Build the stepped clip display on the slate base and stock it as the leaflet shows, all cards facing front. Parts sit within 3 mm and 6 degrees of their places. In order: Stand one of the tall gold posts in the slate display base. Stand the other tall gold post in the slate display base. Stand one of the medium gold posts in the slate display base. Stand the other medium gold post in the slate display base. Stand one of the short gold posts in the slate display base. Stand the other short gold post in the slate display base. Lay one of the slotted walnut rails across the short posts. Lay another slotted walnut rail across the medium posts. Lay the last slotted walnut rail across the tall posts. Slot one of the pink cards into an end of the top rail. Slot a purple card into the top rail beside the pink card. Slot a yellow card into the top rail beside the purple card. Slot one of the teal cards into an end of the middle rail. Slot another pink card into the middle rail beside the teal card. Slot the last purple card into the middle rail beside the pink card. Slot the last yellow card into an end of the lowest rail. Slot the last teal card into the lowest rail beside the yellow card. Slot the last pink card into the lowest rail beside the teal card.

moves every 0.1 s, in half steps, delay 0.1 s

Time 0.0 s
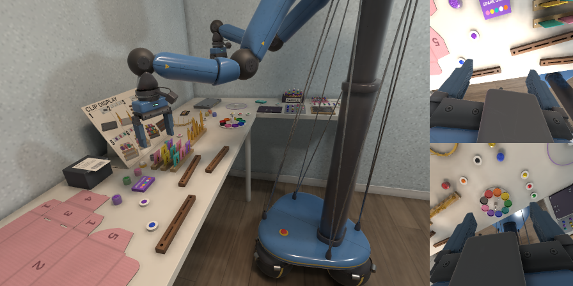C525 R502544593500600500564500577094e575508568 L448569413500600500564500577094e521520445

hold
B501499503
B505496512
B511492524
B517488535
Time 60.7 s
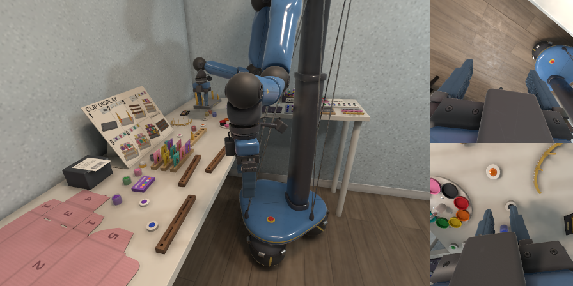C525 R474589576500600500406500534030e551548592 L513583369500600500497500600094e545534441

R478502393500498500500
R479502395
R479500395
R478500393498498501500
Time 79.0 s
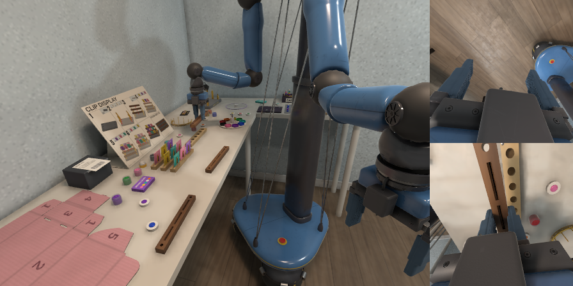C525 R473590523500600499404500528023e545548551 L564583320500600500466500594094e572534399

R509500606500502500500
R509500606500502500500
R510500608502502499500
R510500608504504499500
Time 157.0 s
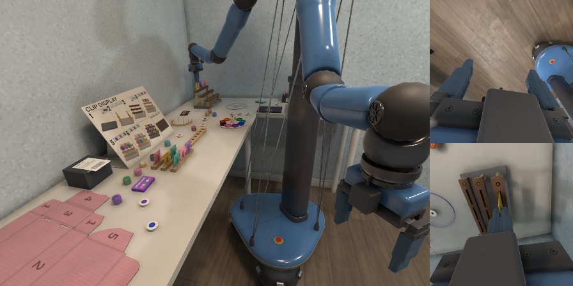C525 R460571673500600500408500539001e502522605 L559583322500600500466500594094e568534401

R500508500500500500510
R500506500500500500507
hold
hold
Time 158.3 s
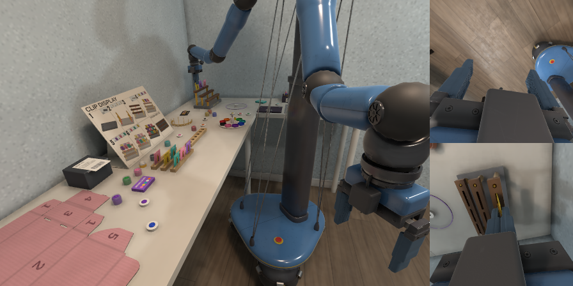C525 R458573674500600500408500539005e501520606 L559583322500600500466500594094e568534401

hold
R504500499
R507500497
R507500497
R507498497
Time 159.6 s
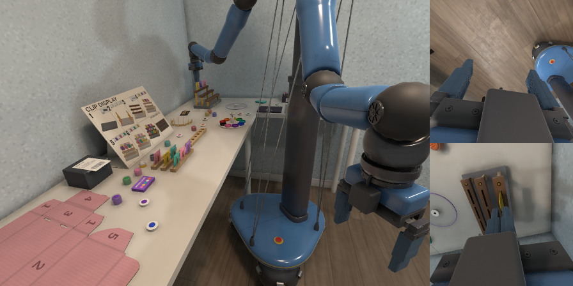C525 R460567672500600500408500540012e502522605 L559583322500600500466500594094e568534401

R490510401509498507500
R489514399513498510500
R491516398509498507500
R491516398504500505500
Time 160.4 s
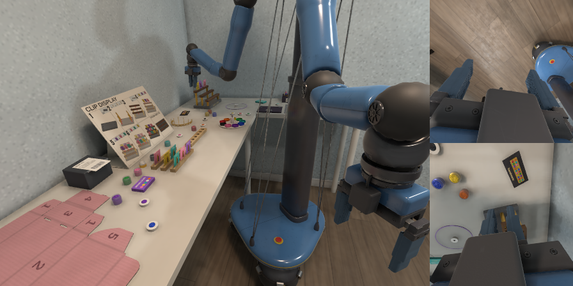C525 R456571629489599511408486537020e515544572 L559583322500600500466500594094e568534401

R493514398
R493516398496498501500
R491516398495498504500
R491516398494498502500
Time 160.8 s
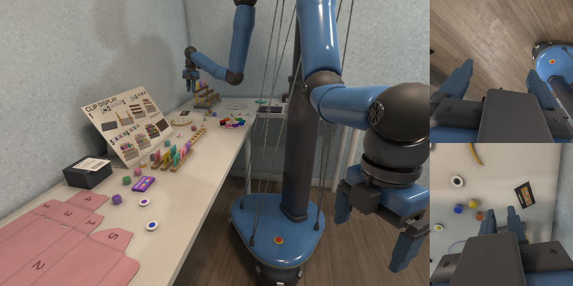C525 R454574606488599510408485536023e523547560 L559583322500600500466500594094e568534401

R493516398492498497500
R494514397491498493500
R493514398492498495500
R491516398
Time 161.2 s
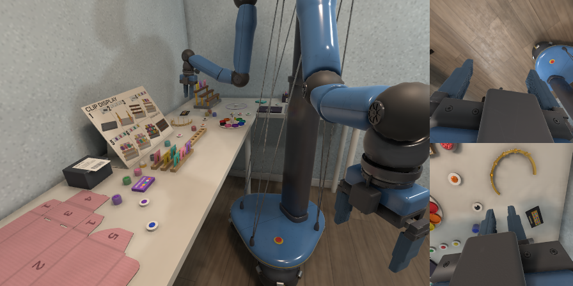C525 R453577584489599505407488536023e528548554 L559583322500600500466500594094e568534401

R491516398496498500500
R493514398496498500500
R493514398494498496500
R493514398495498491503
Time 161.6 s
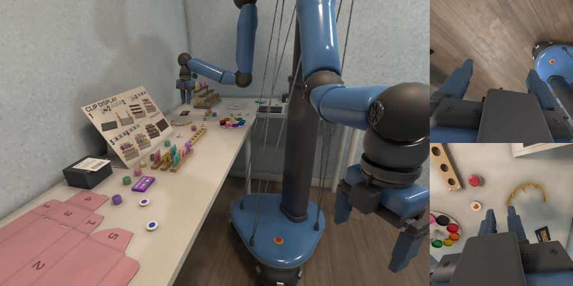C525 R451581561490599502407490535023e532548551 L559583322500600500466500594094e568534401

R491514398
R491516398496498495500
R493516398497498493500
R493514398500500489500
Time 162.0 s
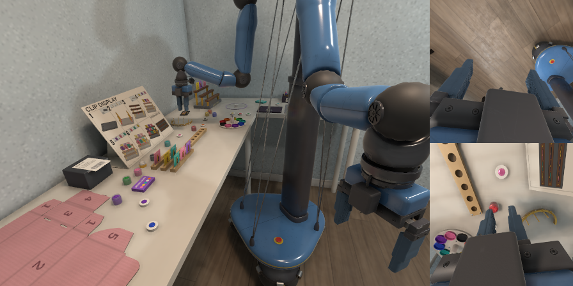C525 R450584538495600500406495534026e529548550 L559583322500600500466500594094e568534401

R491514398
R491514398499498498500
R490514397
R490512397
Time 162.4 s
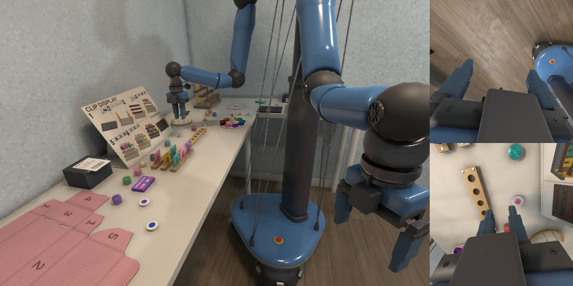C525 R449587516500600501406499533026e521547545 L559583322500600500466500594094e568534401

R491512398
R489514399498498501500
R489514399
R490514397
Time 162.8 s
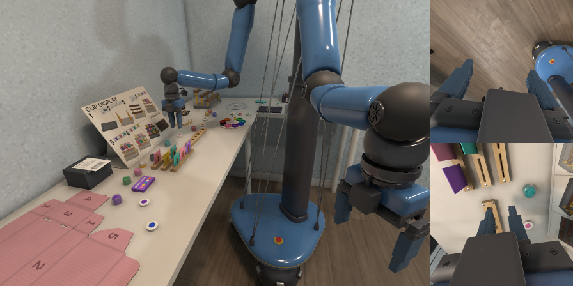C525 R447590493499600501405499533026e513544536 L559583322500600500466500594094e568534401

R490512401499498498500
R491512409499498498503
R493516432498498501500
R497518458
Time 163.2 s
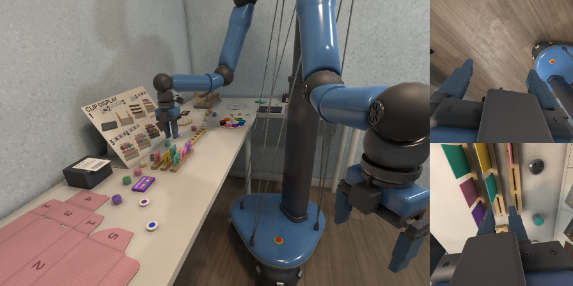C525 R445594472500600501405500532026e505539524 L559583322500600500466500594094e568534401

R499512481
hold
hold
hold
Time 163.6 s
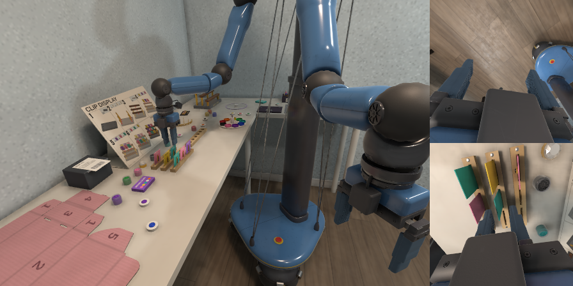C525 R445596466500600500405500531029e503537520 L559583322500600500466500594094e568534401

hold
hold
R500514500
R500526500
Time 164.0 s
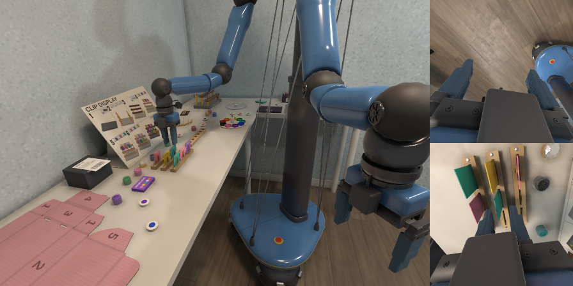C525 R445596466500600500405500531029e503537521 L559583322500600500466500594094e568534401

R500528500
R500522500
R500512500
hold
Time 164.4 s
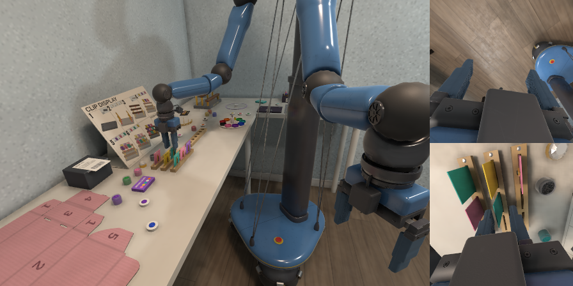C525 R445602466500600500405500531029e503537520 L559583322500600500466500594094e568534401

hold
R500500500500500500471
hold
hold
hold
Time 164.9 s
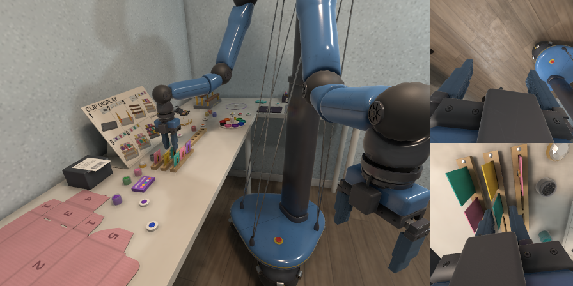C525 R445603466500600500405500531027e503537520 L559583322500600500466500594094e568534401

hold
hold
hold
hold
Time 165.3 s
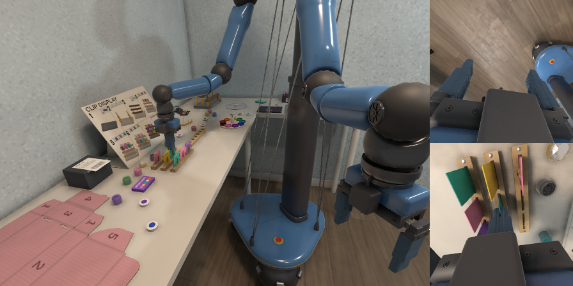C525 R445603466500600500405500531001e503537520 L559583322500600500466500594094e568534401

R501468502
R502436510
R507428534
R511434562500502500500
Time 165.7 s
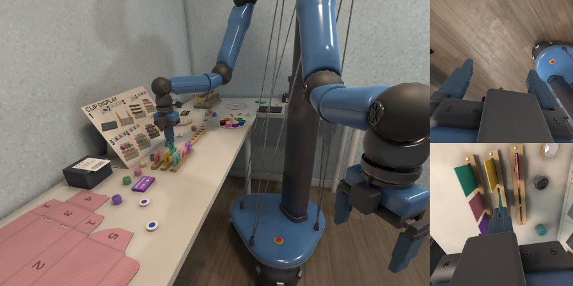C525 R445594467500600500405500531001e504537521 L559583322500600500466500594094e568534401

R515444582
R517456594
R515464599497502503500
R515472599495502508500
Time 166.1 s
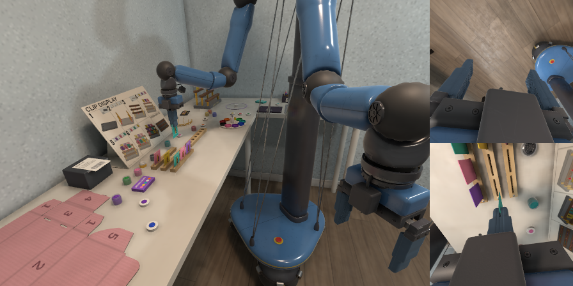C525 R448582486499600499405499532001e510542531 L559583322500600500466500594094e568534401

R516480601496500512500
R514486604498500511500
R515492606500502506500
R517496605
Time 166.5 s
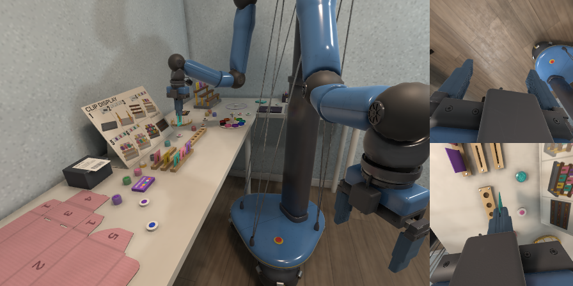C525 R451578508491599495406493533001e522547543 L559583322500600500466500594094e568534401

R517500605503502501500
R517502605505502502500
R517502605
R518500607504502500500
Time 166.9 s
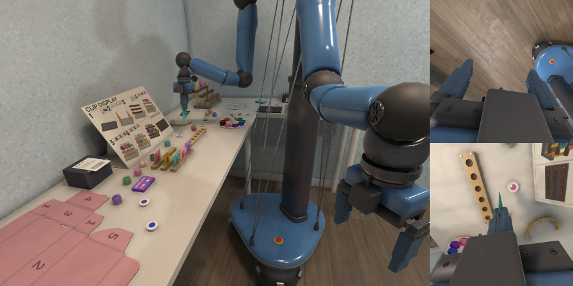C525 R454578531490599497406491534001e532548550 L559583322500600500466500594094e568534401

R518500607506502500500
R517500605
R517500605504502500500
R518502607506502500500
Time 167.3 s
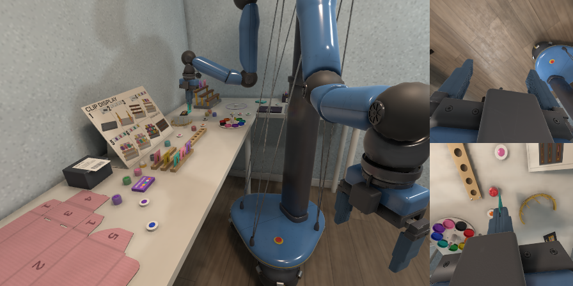C525 R458578554489599499407490535001e538548551 L559583322500600500466500594094e568534401

R518502607506502500500
R518500607506502500500
R518500607506502498500
R518500607506500498500
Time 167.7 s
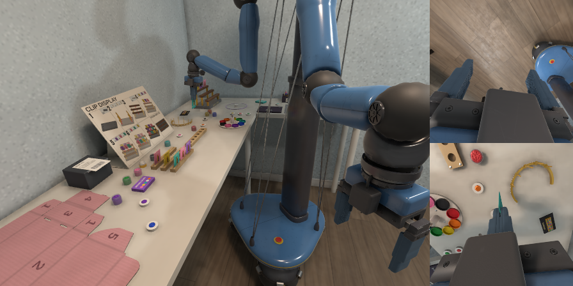C525 R462578577490599503407489536001e539548550 L559583322500600500466500594094e568534401

R518500609506500498500
R518500607506502498500
R518500607
R518500607503502497500
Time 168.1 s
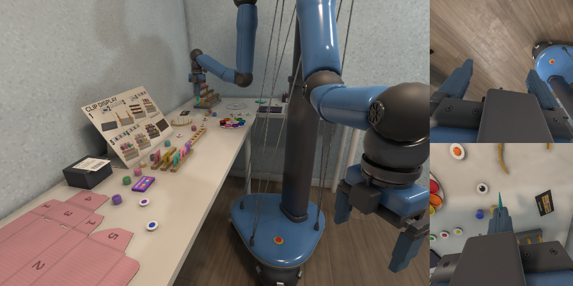C525 R466578600491599505407490536001e533548553 L559583322500600500466500594094e568534401

R518500607505502496500
R518498607
R518498607504502499500
R518498607
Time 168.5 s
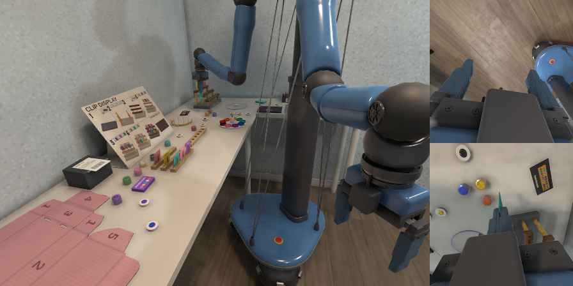C525 R469577623493599507408490537001e525547562 L559583322500600500466500594094e568534401

R519496604498502494500
R519496604493502492500
R518496602490502491500
R520496602490500491500
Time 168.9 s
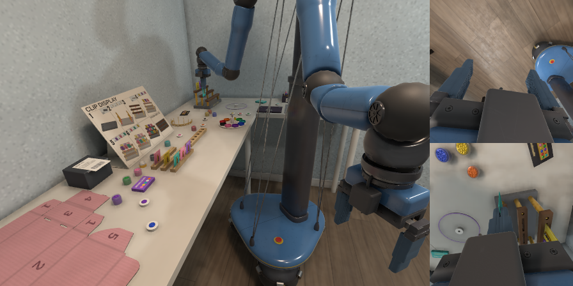C525 R473577646497600503408496538001e518543578 L559583322500600500466500594094e568534401

R520494602
R518494602500502500500
R516492603
R518492602
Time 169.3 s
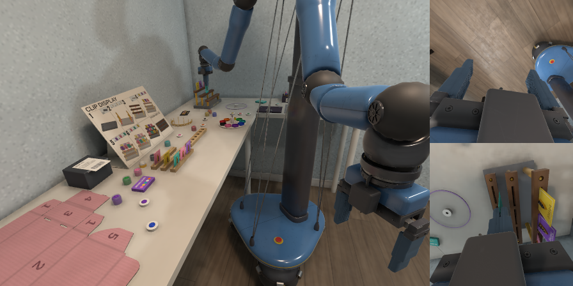C525 R477576669500600499408500539001e513533596 L559583322500600500466500594094e568534401

R517492600502502499500
R515494593
R510502571
R507508545
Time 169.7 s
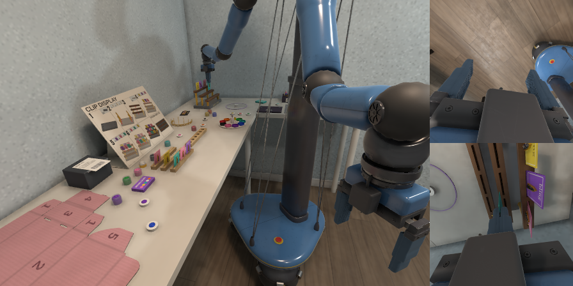C525 R481575690500600499408500540001e510518614 L559583322500600500466500594094e568534401

R502506521
hold
R498500501
hold
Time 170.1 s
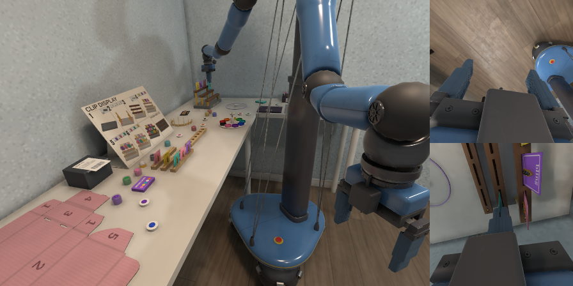C525 R481576694500600500408500540001e510511619 L559583322500600500466500594094e568534401

hold
hold
R500504500
R499508498
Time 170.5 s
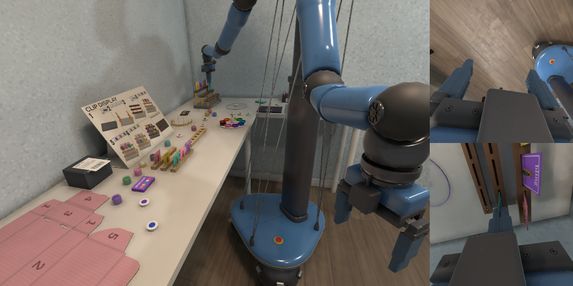C525 R481576694500600500408500540001e510511619 L559583322500600500466500594094e568534401

R499510498
R500512500
R500510500
R500510500
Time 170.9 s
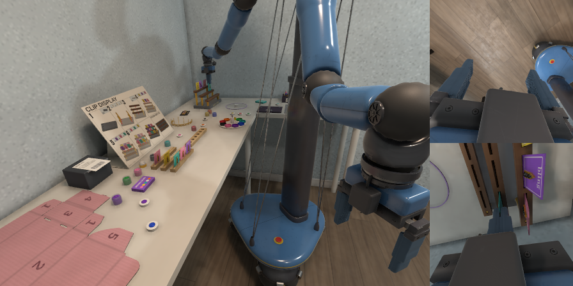C525 R481579694500600500408500540001e510511619 L559583322500600500466500594094e568534401

R500512500
R500510500500500500510
R502506499500500500507
hold
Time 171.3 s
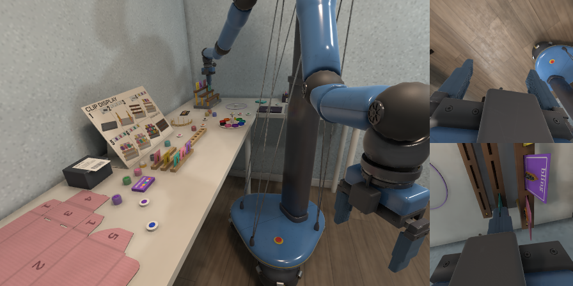C525 R481581694500600500408500540001e510511620 L559583322500600500466500594094e568534401

hold
hold
hold
R494500502
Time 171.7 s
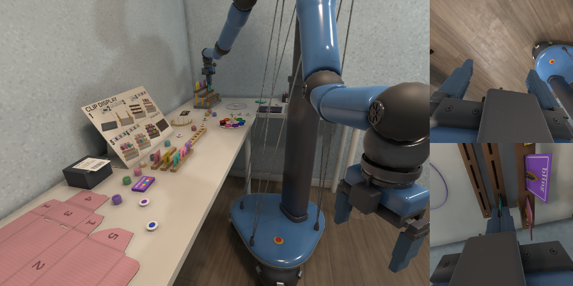C525 R481581694500600500408500540005e510511620 L559583322500600500466500594094e568534401

R489500504
R491498504
R494498502
hold
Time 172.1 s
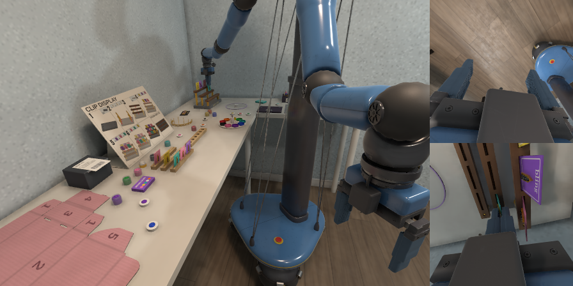C525 R480581694500600500408500540005e509509621 L559583322500600500466500594094e568534401

hold
R504500499
R507500497
R507500497
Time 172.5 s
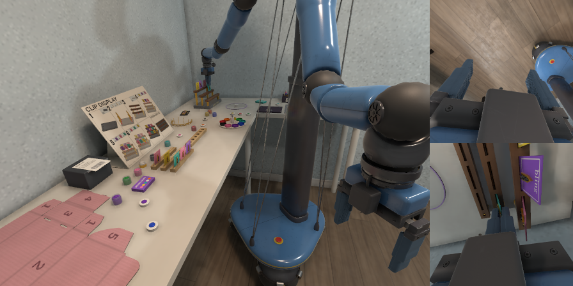C525 R480581694500600500408500540005e509509621 L559583322500600500466500594094e568534401

R507500497
R506500498
R504500499
hold
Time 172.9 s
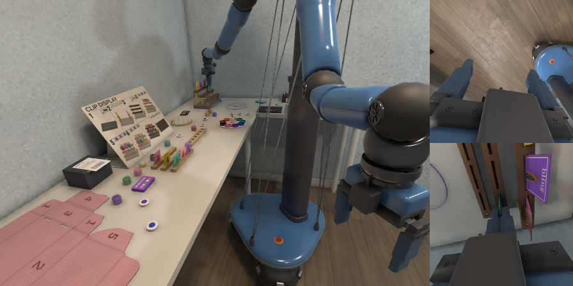C525 R481581694500600500408500540005e510511620 L559583322500600500466500594094e568534401

R502494499500500500515
R500470496
R499448485
R495460453
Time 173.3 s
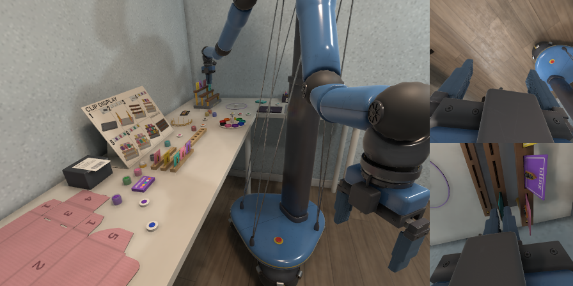C525 R481577693500600500408500540017e510512619 L559583322500600500466500594094e568534401

R491488416
R487506395
R487510394500498500500
R487512395
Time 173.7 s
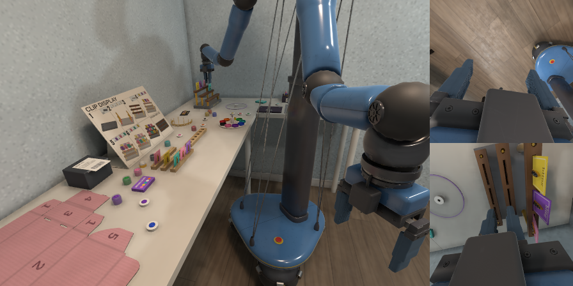C525 R479574675500600501408499540020e512527605 L559583322500600500466500594094e568534401

R488512397
R486512398503498503500
R486512398507498506503
R486510398
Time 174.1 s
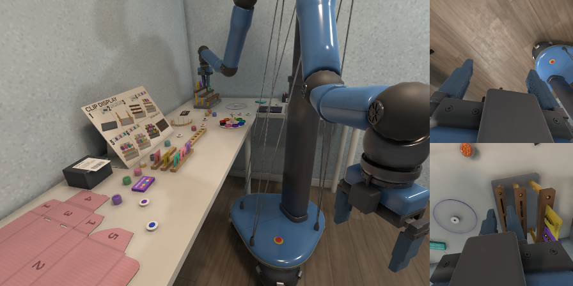C525 R477576652498600504408497538020e516539587 L559583322500600500466500594094e568534401

R486510396501498502500
R486510398503498503500
R487512400505498507500
R487510400503498507500
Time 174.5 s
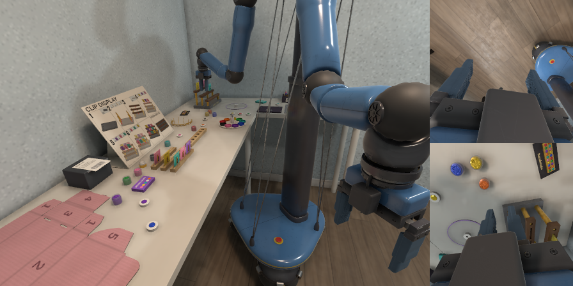C525 R474578630495600507407493537023e522546569 L559583322500600500466500594094e568534401

R486510398
R486510398
R486510398496500501500
R488510397493498498500
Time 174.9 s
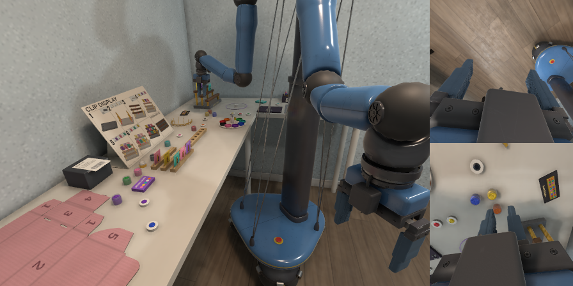C525 R471580607492599508407490537023e532548555 L559583322500600500466500594094e568534401

R490512397489498494500
R488512397
R486510398
R488510397496498500500
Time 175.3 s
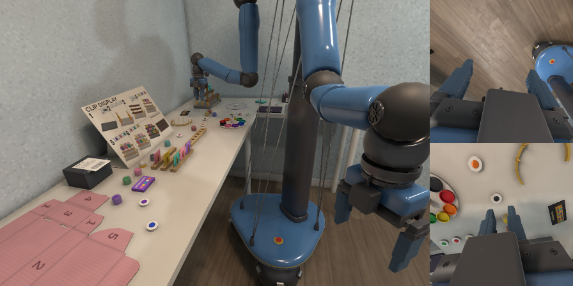C525 R469583584495600503407494536023e539548549 L559583322500600500466500594094e568534401

R488510397
R488510397496498495500
R488510397495498491500
R486510398
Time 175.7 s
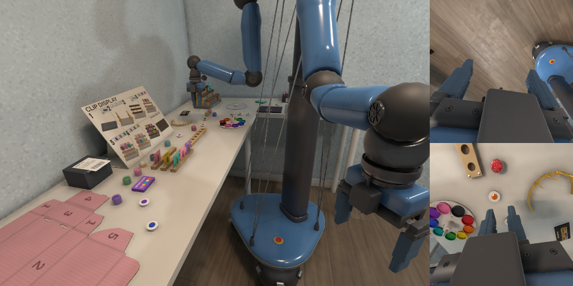C525 R467585561498600501406497535023e544548549 L559583322500600500466500594094e568534401

R486510398497500497503
R486510396
R486510396
R486510396500498500500
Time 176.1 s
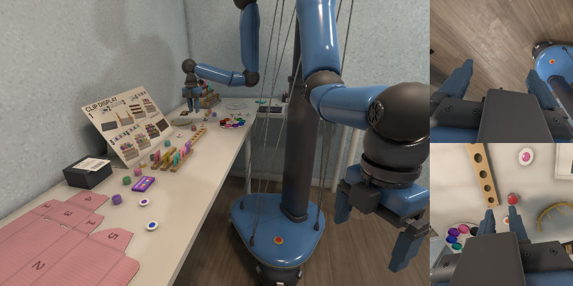C525 R464587538500600500406500535026e541548552 L559583322500600500466500594094e568534401

R486510396
R486510396497498499500
R486510396
R486510396
